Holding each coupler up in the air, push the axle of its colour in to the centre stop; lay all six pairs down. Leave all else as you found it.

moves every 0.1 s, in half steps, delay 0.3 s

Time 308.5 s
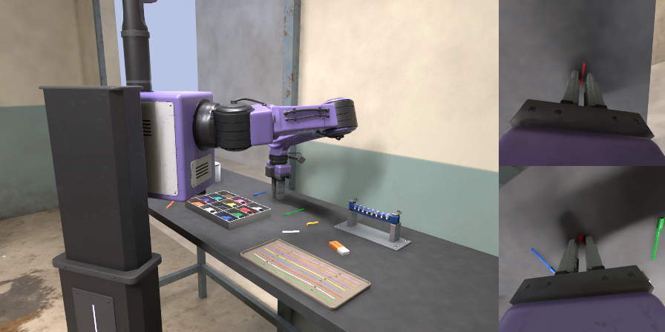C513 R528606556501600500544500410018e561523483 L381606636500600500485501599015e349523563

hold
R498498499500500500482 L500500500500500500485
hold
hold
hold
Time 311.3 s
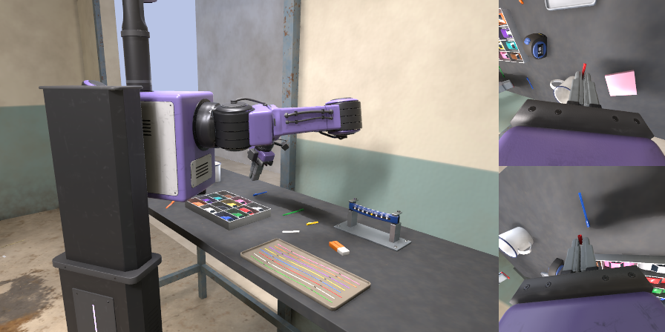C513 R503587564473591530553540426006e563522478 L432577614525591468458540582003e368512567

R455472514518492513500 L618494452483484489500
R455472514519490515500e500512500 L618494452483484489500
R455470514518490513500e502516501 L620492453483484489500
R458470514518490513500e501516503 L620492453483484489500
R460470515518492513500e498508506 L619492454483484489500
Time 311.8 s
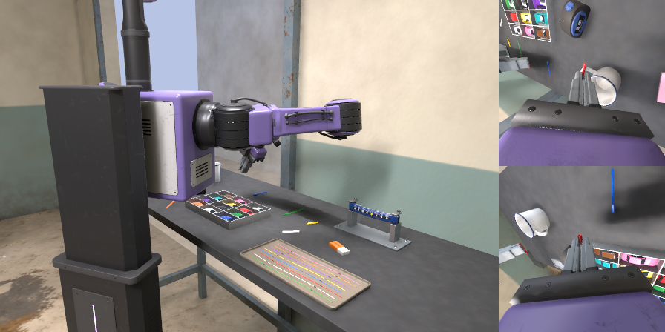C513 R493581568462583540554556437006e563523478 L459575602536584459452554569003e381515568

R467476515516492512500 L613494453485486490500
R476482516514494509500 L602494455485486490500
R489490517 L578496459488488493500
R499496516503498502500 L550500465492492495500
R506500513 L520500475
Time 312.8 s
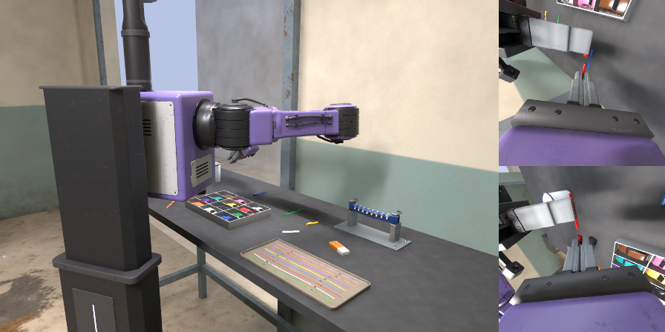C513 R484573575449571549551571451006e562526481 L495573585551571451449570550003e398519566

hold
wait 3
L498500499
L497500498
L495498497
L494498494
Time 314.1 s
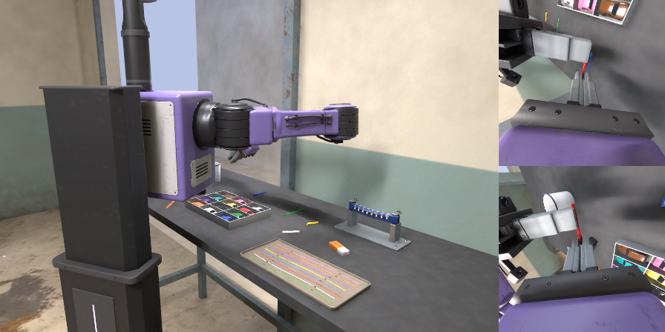C513 R484573575449571549551571451006e562526481 L493573583551571452449570549003e395518567

L485500483
L485500483
L488500485
L492500490
L501500498
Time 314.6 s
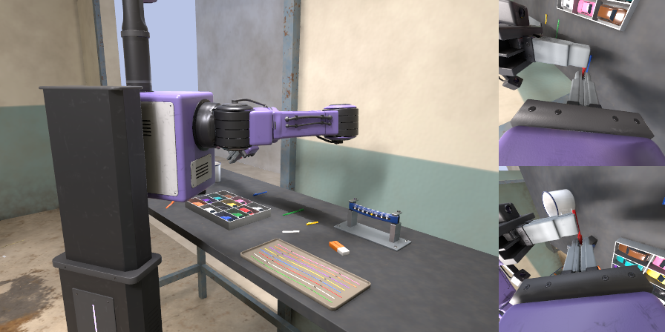C513 R483573574448571548551571451006e562526481 L491573581553571453448570549003e390517567

L508500505
L508502505497504501500
hold
hold
hold
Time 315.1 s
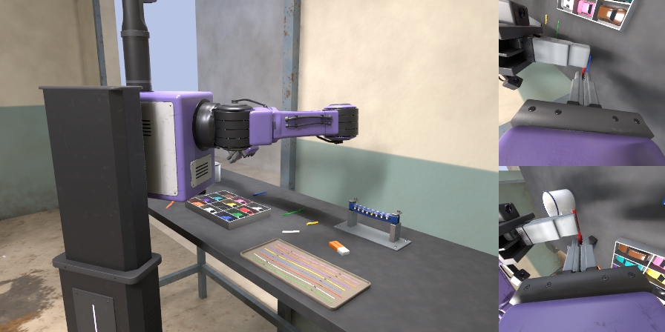C513 R484574575448571548551571451006e562526481 L492573582552571452449571549003e392517567

L498498499500500500527
hold
hold
hold
hold
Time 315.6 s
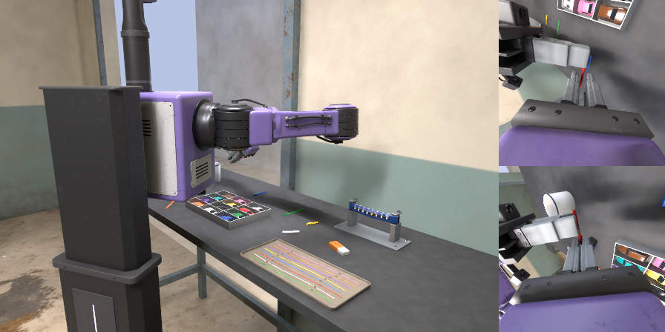C513 R485574575449571549551571451006e562526481 L492573582552571452449571549030e392518567

R497500498 L497494505
R498500496 L491490511502500501500
R500506488497500498500 L473484516504500505500
R507512481494500494500 L451486514506500509500
R521526471487500487500 L422494507514500516500
R535536463481500478500 L400506498519500519500
R551546457475500472500 L380516491524502525500e410446493
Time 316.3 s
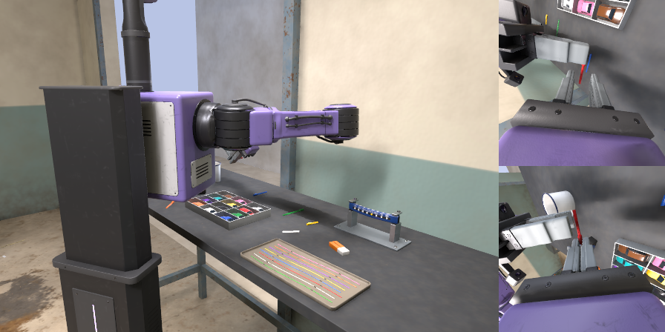C513 R485575573450572548552569450006e562525480 L488571584550573453447568550030e389515567

R560552453472500470500 L372522485525502528500e408446485
R564554451470500469500 L370524484526502530500e412448478
R564556451470500469500 L370524484526500530500e418450472
R565554449471500467500 L369524483526500530500e423454468
R565554449469500466500 L368524485526500530500e426458463
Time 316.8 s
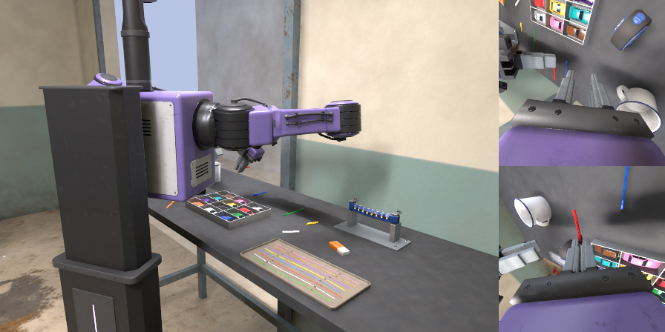C513 R495584565464586535562550440006e563523478 L464574583537586466438550560030e370503565

R564552451469500466500 L368522485526502530500e430462461
R563552452470500469500 L369522486526502530500e434466458
R554550459474500474500 L376520486525500528500e438472459
R545546467479500477500 L388518486522500526500e445480460
R528536478486500484500 L415512489518500521500e458488469
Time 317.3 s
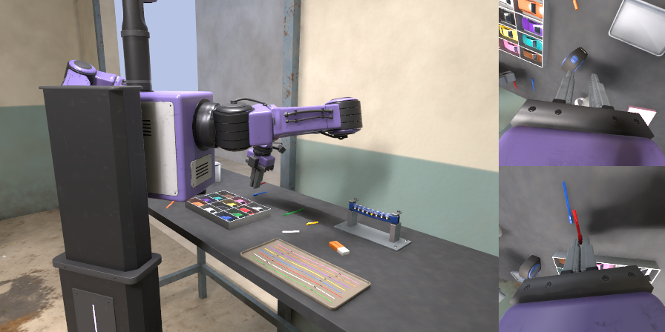C513 R509596553487598513571519432006e562522479 L435579579516598485430522567030e352494557

R515528488 L440508493512500515500
R506520494498500496500 L469504497506500509500
R503512499498500499500
R500506500
R500502500500500500524
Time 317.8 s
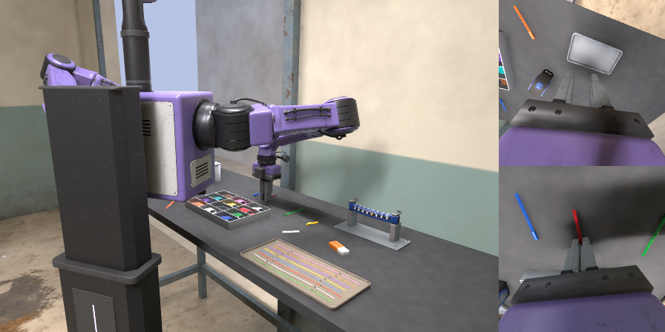C513 R517605547500600501572501431006e561523481 L414582577501600500427501569030e342491550

hold
L500500500
hold
hold
hold
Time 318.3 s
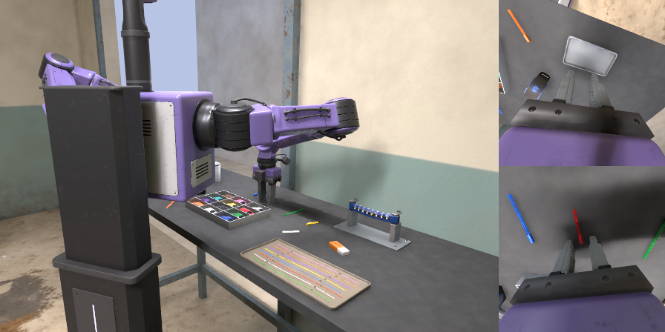C513 R517606547500600500572500431030e561523482 L413582577500600500428500569030e342491550

R500492500
R500480500
R499456497e505486484
R500432493e506480480 Le502500501
R499408487e507470474
R500396486e505462473
R500414486 L498502499
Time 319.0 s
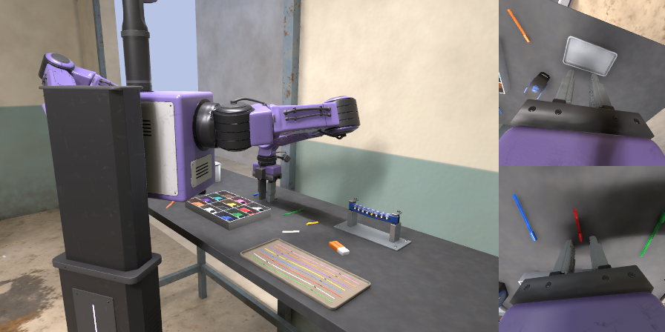C513 R517601547500600501572500431030e562521479 L413582577500600500428500569030e342492550

R499438490
R500466496
hold
hold
R500500500
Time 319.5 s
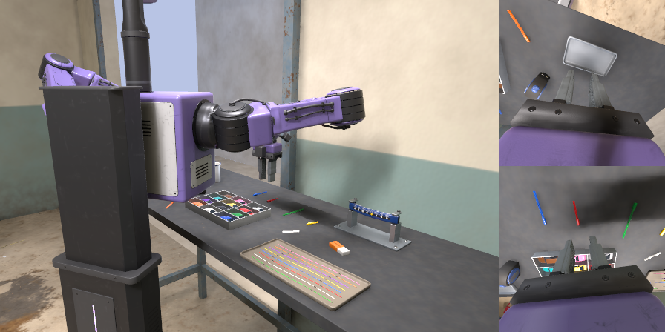C513 R517582544500600501572501431030e563514475 L413582577500600500428500569030e342491550

hold
hold
hold
hold
hold
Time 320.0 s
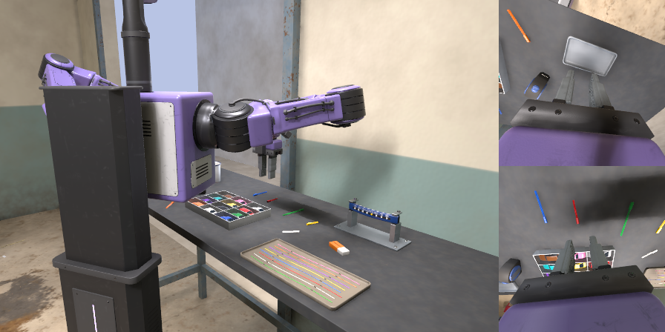C513 R517581544500600501572500431030e563514475 L413582577500600500428500569030e342491550

hold
hold
hold
hold
hold
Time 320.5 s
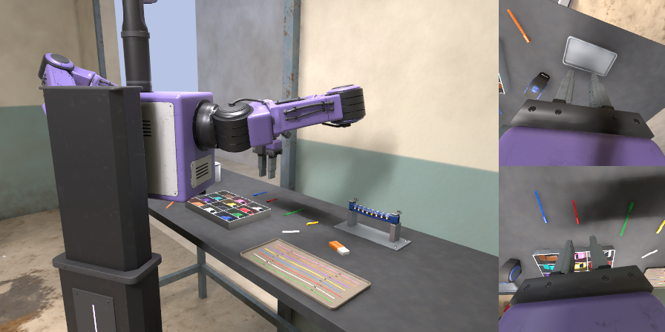C513 R517581544500600501572500431030e563514475 L413582577500600500428500569030e342491550

done
